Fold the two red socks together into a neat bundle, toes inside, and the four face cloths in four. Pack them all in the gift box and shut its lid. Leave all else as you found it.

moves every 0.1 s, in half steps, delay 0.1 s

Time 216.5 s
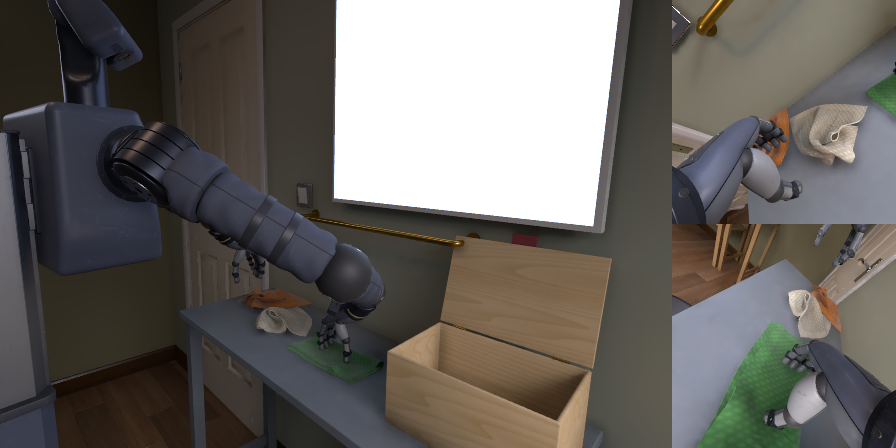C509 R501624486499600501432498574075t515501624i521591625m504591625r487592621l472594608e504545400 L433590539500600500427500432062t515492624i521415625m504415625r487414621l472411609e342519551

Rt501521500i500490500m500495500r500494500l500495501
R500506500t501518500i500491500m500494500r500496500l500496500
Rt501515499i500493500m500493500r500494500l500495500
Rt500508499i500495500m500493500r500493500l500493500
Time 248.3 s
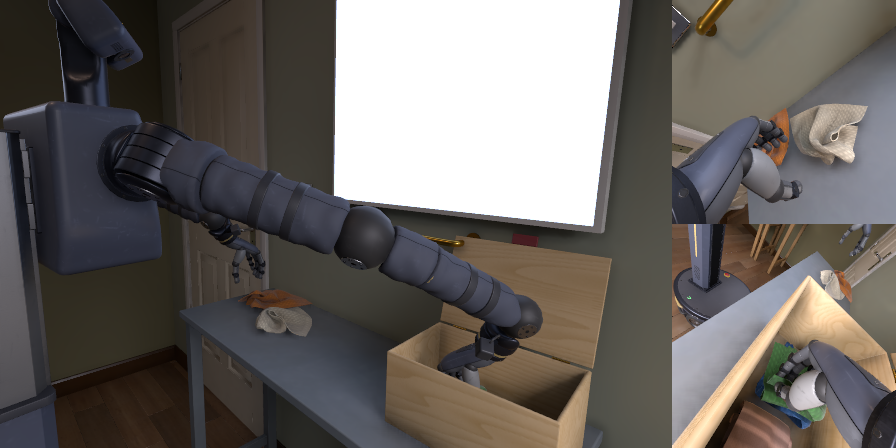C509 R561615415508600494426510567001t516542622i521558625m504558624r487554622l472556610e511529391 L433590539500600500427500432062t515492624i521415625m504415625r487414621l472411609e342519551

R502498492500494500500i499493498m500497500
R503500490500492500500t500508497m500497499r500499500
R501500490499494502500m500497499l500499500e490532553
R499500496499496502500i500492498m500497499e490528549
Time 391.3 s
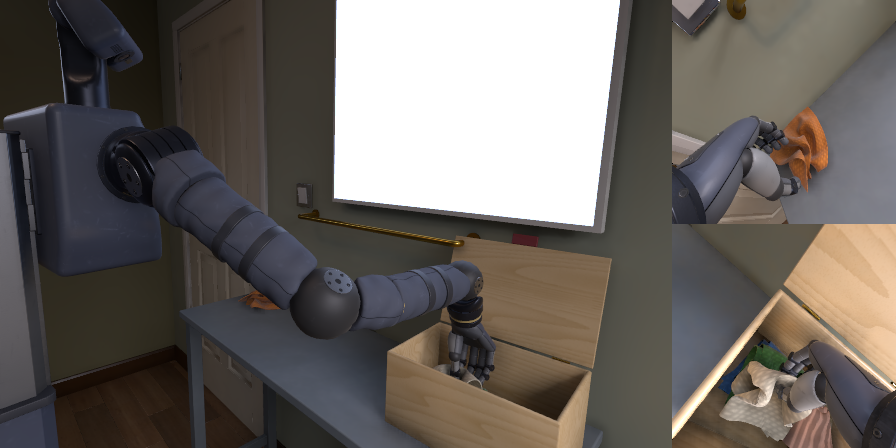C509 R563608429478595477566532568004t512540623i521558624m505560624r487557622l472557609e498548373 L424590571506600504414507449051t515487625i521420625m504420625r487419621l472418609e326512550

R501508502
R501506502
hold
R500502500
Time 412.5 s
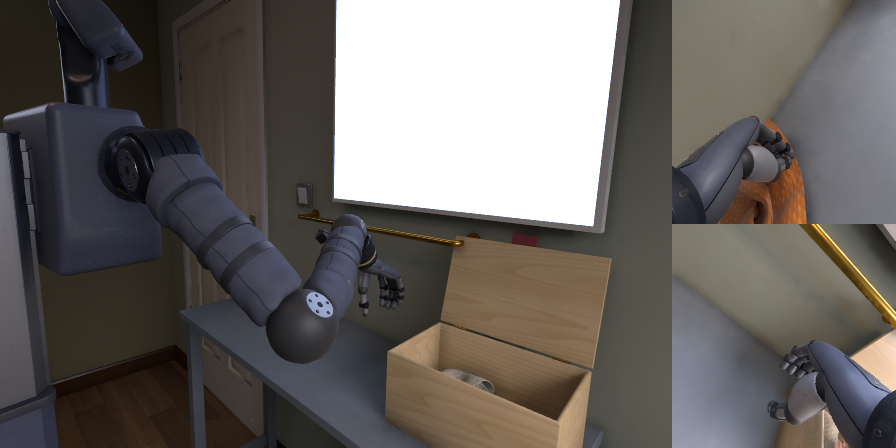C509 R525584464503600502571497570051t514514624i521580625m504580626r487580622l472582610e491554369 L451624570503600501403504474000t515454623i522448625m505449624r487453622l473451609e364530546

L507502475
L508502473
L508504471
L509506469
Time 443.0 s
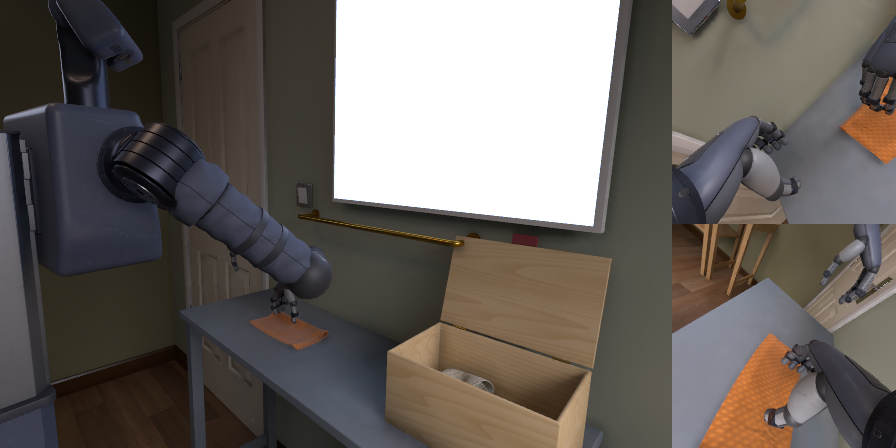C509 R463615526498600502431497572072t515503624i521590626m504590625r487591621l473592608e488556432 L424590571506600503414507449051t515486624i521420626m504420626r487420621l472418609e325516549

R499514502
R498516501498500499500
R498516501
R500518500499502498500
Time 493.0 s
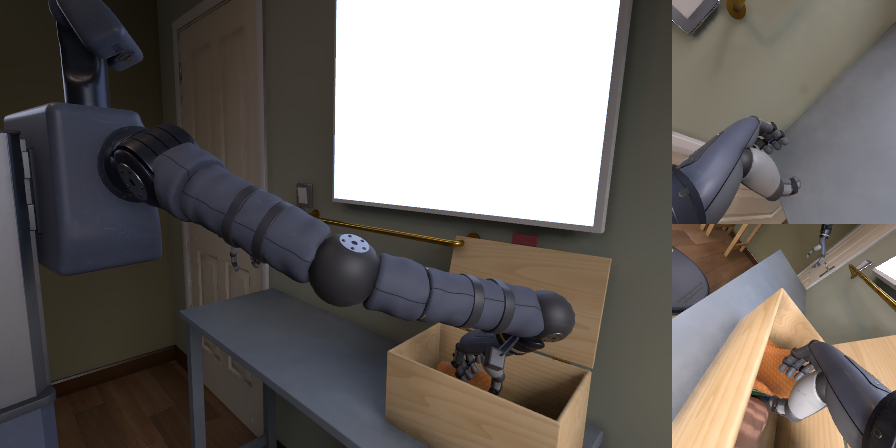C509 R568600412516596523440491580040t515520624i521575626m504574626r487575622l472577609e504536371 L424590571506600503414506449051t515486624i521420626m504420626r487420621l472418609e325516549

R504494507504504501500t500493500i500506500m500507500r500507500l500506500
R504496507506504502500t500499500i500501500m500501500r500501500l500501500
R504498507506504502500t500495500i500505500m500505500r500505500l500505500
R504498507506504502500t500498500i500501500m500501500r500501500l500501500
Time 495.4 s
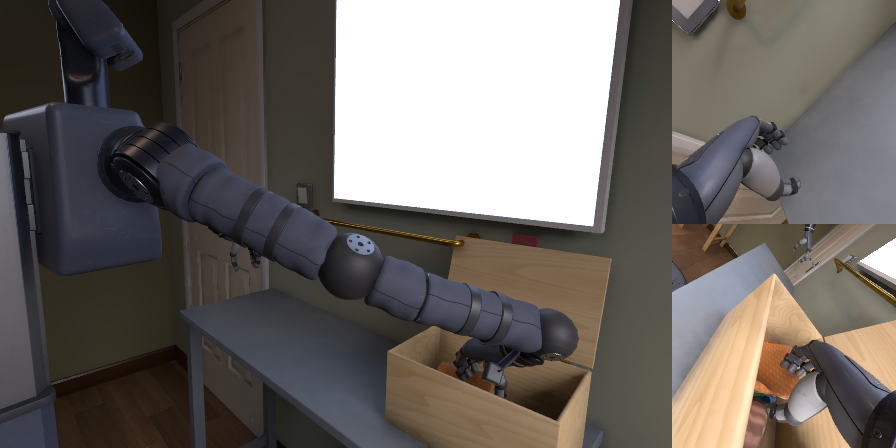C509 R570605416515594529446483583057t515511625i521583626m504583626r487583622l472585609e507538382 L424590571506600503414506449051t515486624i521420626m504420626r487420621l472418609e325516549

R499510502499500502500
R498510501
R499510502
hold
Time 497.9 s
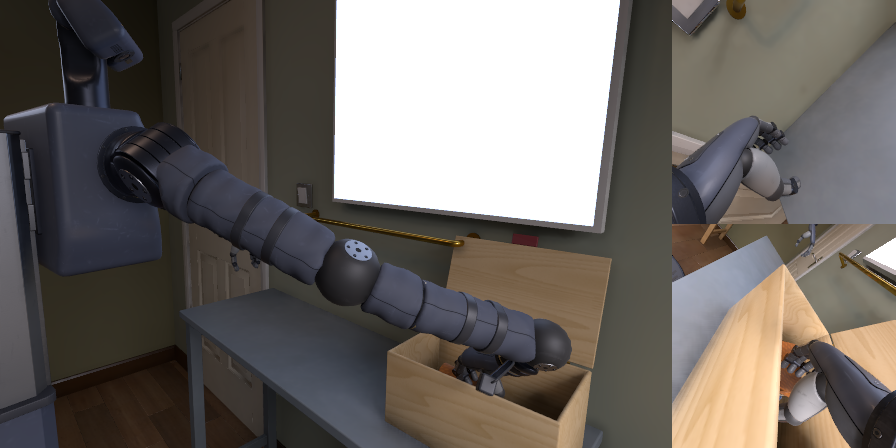C509 R570609417518594529448484584055t515512625i521582625m504582626r487582622l472583610e505540381 L424590571506600503414506449051t515486624i521420626m504420626r487420621l472418609e325516549

R499500502t500501500m500499500r500498500l500498500
Rr500500501l500500499
hold
Rr500498500l500499500
Rt500506499i500497499m500498499r500494500l500494500
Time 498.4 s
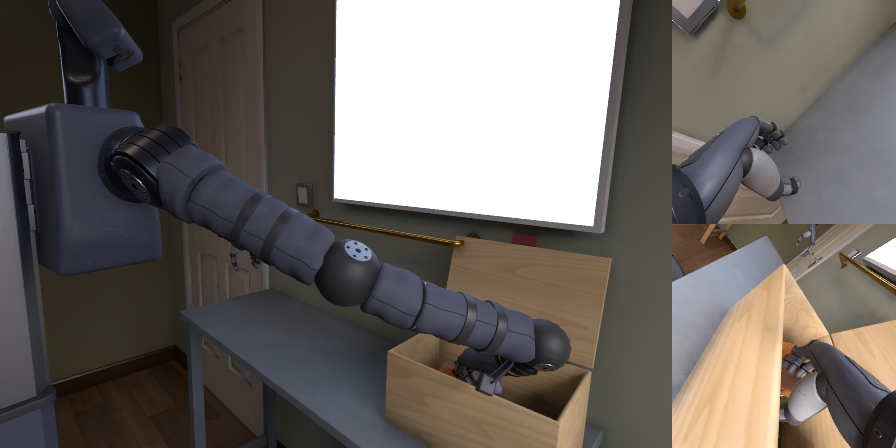C509 R570609417518594529448484584054t515512625i521582626m504581626r487582622l472583609e505540381 L424590571506600503414506449051t515486624i521420626m504420626r487420621l472418609e325516549

R498500501t500503500i500497500m500496500r500497500l500495500
Rt500505500i500495500m500495500r500496500l500496500
R498500501t500504500i500495500m500495500r500494500l500495500
R497500503t500504500i500495500m500495500l500494500
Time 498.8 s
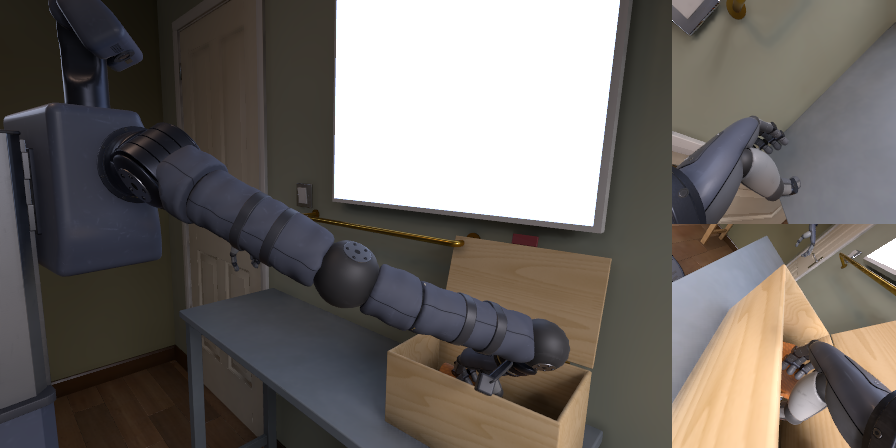C509 R570609417518594529448484584047t515516624i521578625m504578626r487577622l472578609e505540380 L424590571506600503414506449051t515486624i521420626m504420626r487420621l472418609e325516549

Rt500507500i500492500m500491500r500491500l500494500
R498500501t500511500i500489500m500489500r500494500l500494500
R498498501t500503500i500498500m500499500l500497500
Rt501512498i500494499m500497499r500496500l500495500
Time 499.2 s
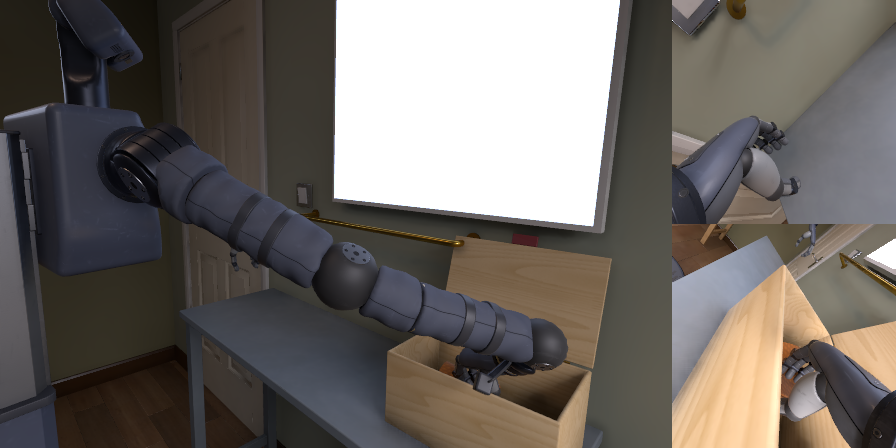C509 R569609418518594529448484584029t515524624i521569625m504568626r487568622l472571609e504541379 L424590571506600503414506449051t515486624i521420626m504420626r487420621l472418609e325516549

R500498500t502520494i500490497m500494498r500494500l500494500
Rt502522493i500487497m500492498
Rm500494499l501496500
Rt500509497i499493498m500495499r500497500l501497500
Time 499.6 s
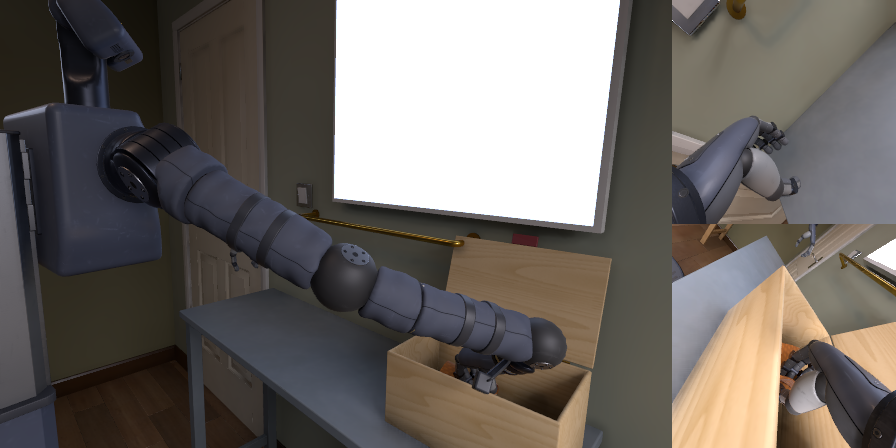C509 R569609418518594529448484584005t517541620i521560624m504563624r487562622l472564609e504541379 L424590571506600503414507449051t515486624i521420626m504420626r487420621l472418609e325516549

Rr500497500l500497500
Rt500509497i499492498m500496499
Rt501510497i500491498m500496499r500497500l500498500
Rt501510496i500490497l500498500
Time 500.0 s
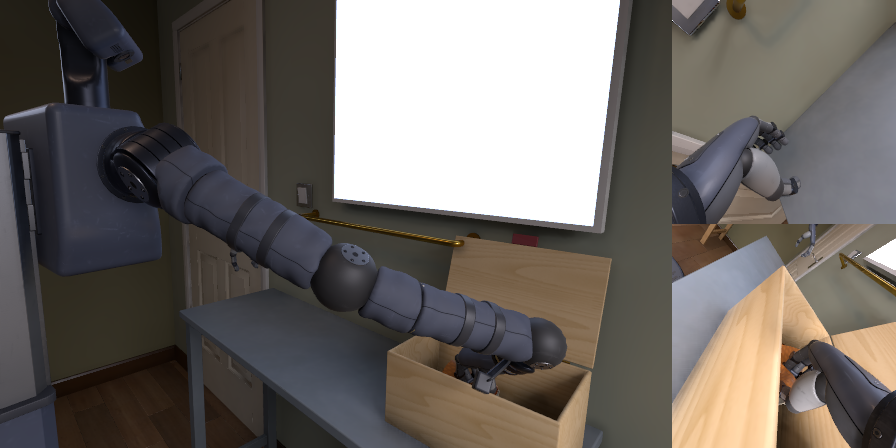C509 R569609418518594529448484584002t517543620i520560624m504559624r487559622l472561609e504541379 L424590571506600503414507449051t515486624i521420626m504420626r487420621l472418609e325516549

Rt501511496i500489497m500495499r500497500l500497500
hold
Rl500498500
Rt501513495i500488496m501495498r500498500l500498500
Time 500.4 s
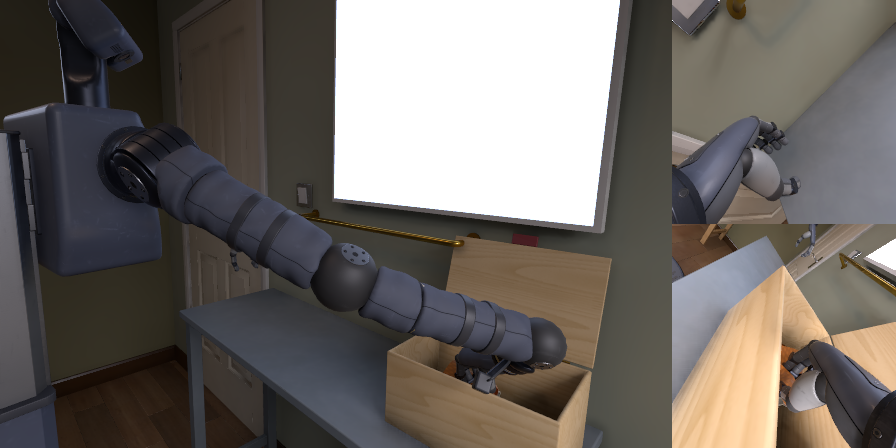C509 R569609418518594529448484584001t517542621i521559625m504558624r487555622l472557609e504541379 L424590571506600503414507449051t515486624i521420626m504420626r487420621l472418609e325516549

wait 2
Rt500514494m500495498l500499500
hold
R500498500i499487496r500499500
R498492501498500499500
R498488501498498499500m500494498
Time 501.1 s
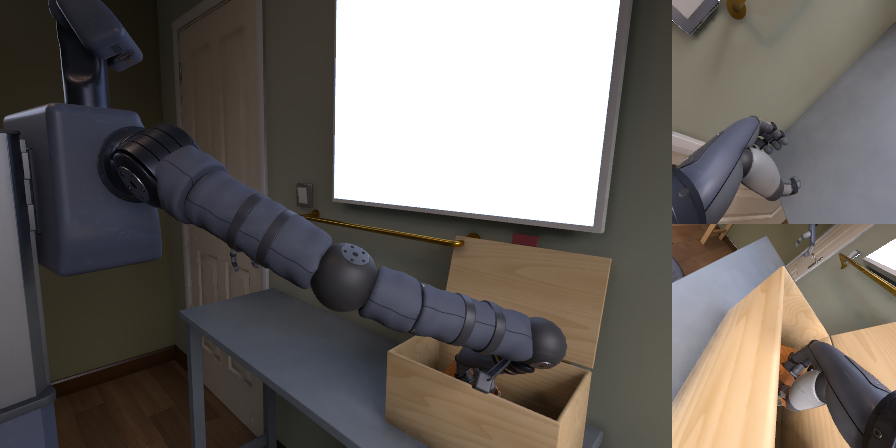C509 R569609418518594529448484584000t517542622i522559625m504557625r487553622l472555609e504541378 L424590571506600503414506449051t515486624i521420626m504420626r487420621l472418609e325516549

R498484501496496499500t500515494l500499500
R496482505496496501500i499487495r500499500
R494482505496496501500
R494480505496496501500m501494498l501499500
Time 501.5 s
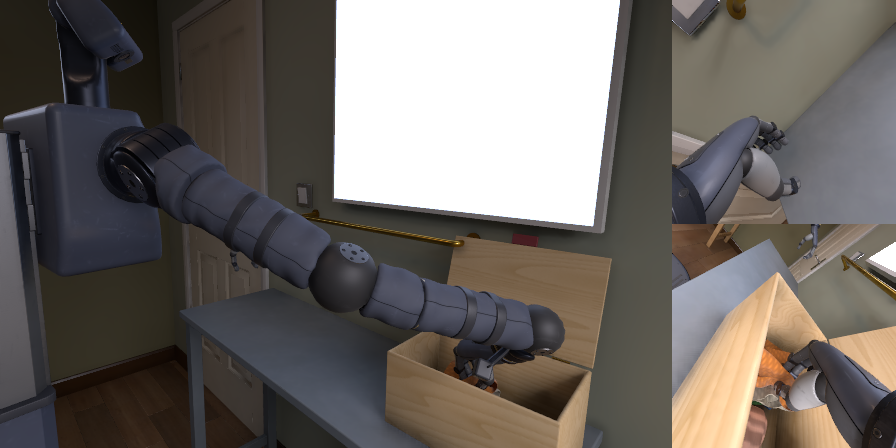C509 R568605419517595526445487583000t517542622i522559626m504556625r487552622l472554609e504539374 L424590571506600503414506449051t515486624i521420626m504420626r487420621l472418609e325516549

R494480507495496503500t500516493
R494480507495496503500i499486495
R494480507493496502500r500499500
R494482507493496502500
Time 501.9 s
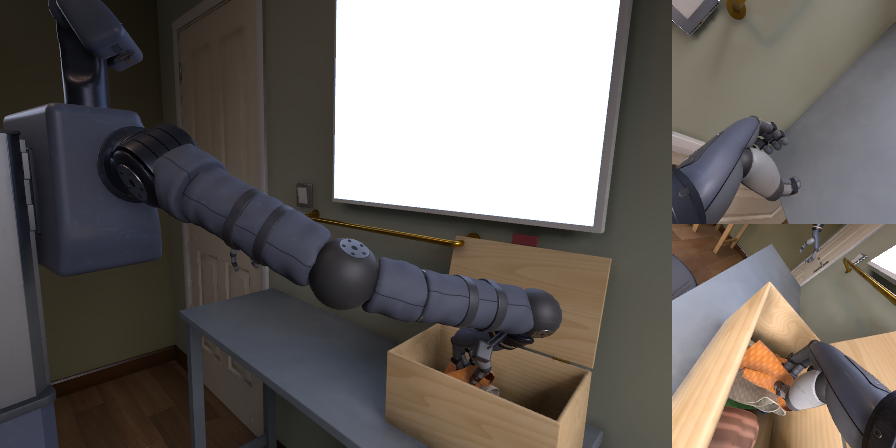C509 R567601420515596523443490582000t518542622i522558626m504556625r487552622l473553609e504538373 L424590571506600503414506449051t515486624i521420626m504420626r487420621l472418609e325516549

R495482509495496503500i498486495
R493484508496496501500l500499500
R494488507496496501500m500494497
R497492503t500517493
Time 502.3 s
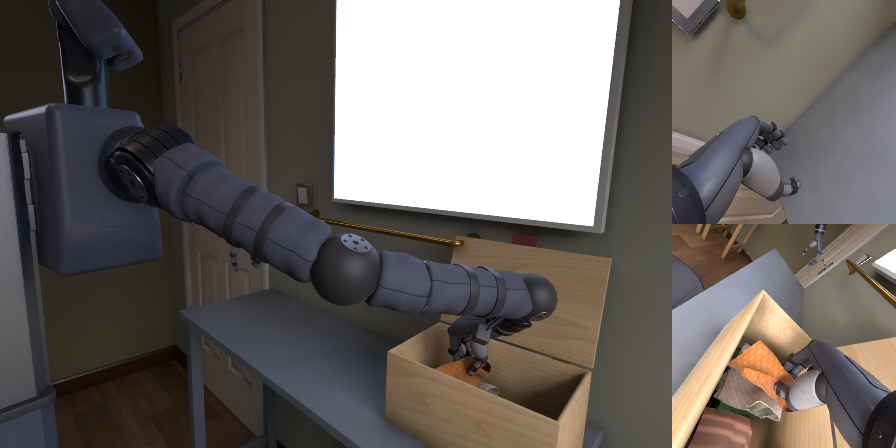C509 R566598421514597519441493580000t518542622i521558626m504555625r487551622l473553609e504536372 L424590571506600503414506449051t515486624i521420626m504420626r487420621l472418609e325516549

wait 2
Rr500499500
hold
R498496501498500501500
R496492505498498501500
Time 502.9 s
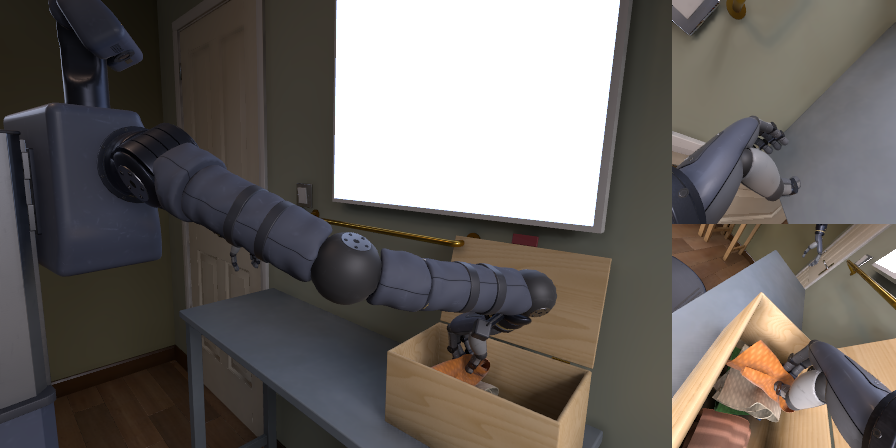C509 R566597422513597519440493580000t517542623i521558626m504555625r487550622l473552609e505536372 L424590571506600503414506449051t515486624i521420626m504420626r487420621l472418609e325516549

R496488507498496501500
R494484507495496503500
R492480506495496503500
R491478508495496503500
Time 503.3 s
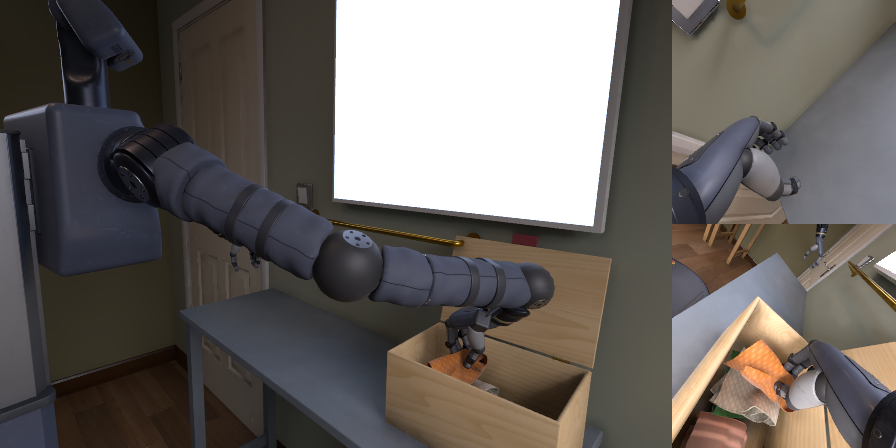C509 R565594423511598516439494579000t517542623i521558626m504555625r487550622l473552609e505535373 L424590571506600503414506449051t515486624i521420626m504420626r487420621l472418609e325516549

R491478510495496503500
R490476512495496503500
R492474512495496503500
R493472510495496503500
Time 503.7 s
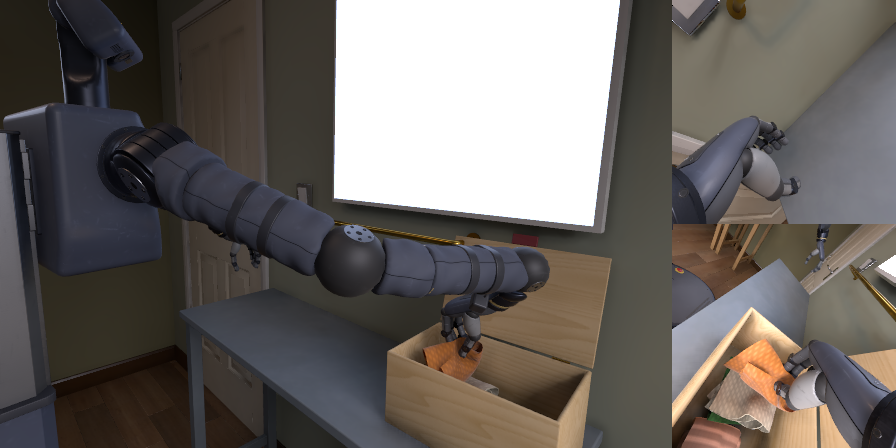C509 R563589425509599513436496577000t518542623i521558626m504555625r487550622l473552609e506533373 L424590571506600503414506449051t515486624i521420626m504420626r487420621l472418609e325516549

R491474508496496501500
R491474510496496501500
R491474510495496503500
R493476508e504486499
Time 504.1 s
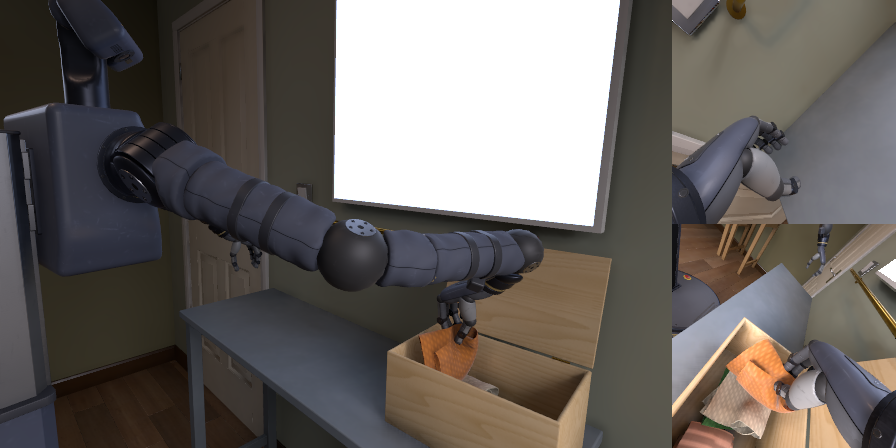C509 R561584427508599509434498575000t518542623i521558626m504555625r487550622l473552609e507531373 L424590571506600503414506449051t515486624i521420626m504420626r487420621l472418609e325516549

R494478507498498501500
R494478507498498501500
R494480507498498499500
R496482505498498499500
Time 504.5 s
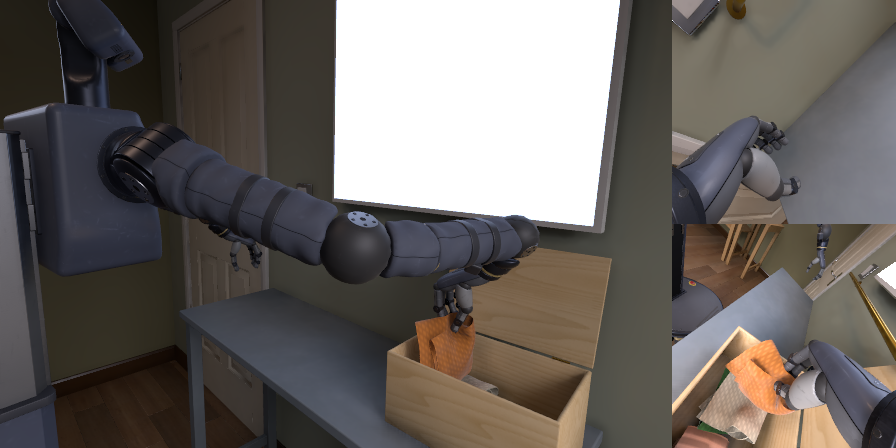C509 R559579428506600507433499574000t518542623i521558626m504555625r487550622l473552609e508529373 L424590571506600503414506449051t515486624i521420626m504420626r487420621l472418609e325516549

R497488503498498501500
hold
hold
hold
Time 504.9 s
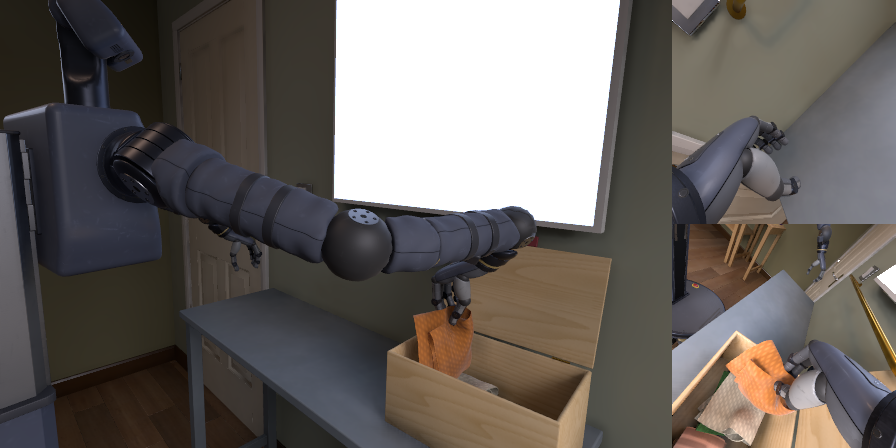C509 R559576429506600505432500573000t518542623i521558626m504555625r487550622l473552609e508528373 L424590571506600503414507449051t515486624i521420626m504420626r487420621l472418609e325516549

hold
hold
hold
hold
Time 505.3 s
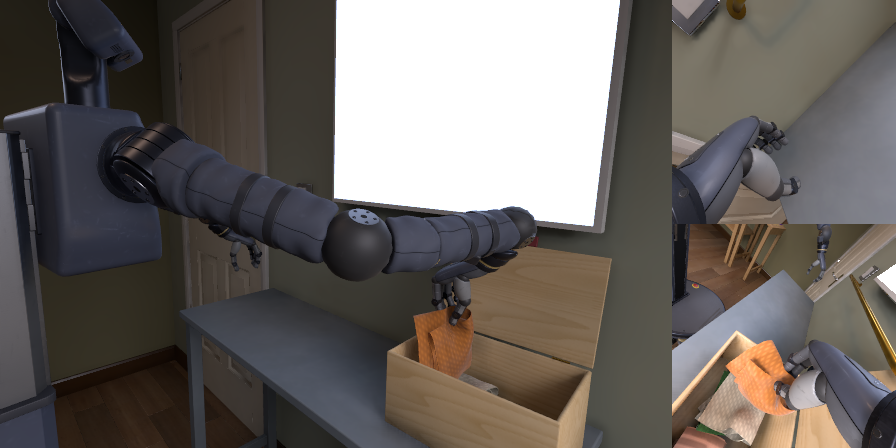C509 R559576429506600505432500573000t518542623i521558626m504555625r487550622l473552609e508528373 L424590571506600503414507449051t515486624i521420626m504420626r487420621l472418609e325516549

hold
R500498500
R498486499500504500500
R496472499501508502500
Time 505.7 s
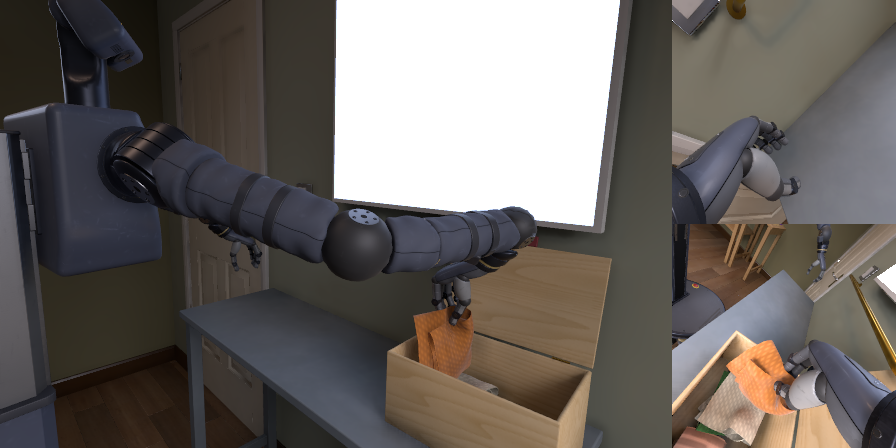C509 R559576429506600505432500573000t518542623i521558626m504555625r487550622l473552609e508528373 L424590571506600503414506449051t515486624i521420626m504420626r487420621l472418609e325516549

R497464497501510502500
R497464497501510504500
R495462496501512504500
R494462498501514504500
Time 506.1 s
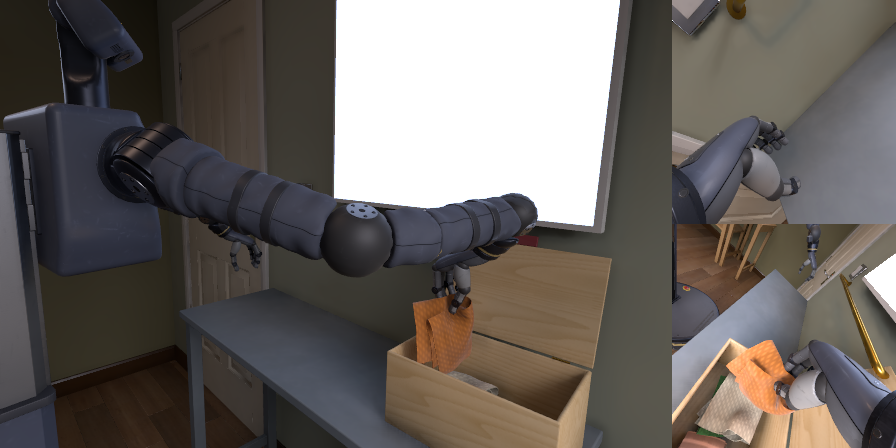C509 R558569429504600506437498578000t518542623i521558626m504555625r487550622l473552609e508525370 L424590571506600503414507449051t515486624i521420626m504420626r487420621l472418609e325516549

R492464500501516504500
R491464502503516505500
R489462501503518505500
R487464502500520506500
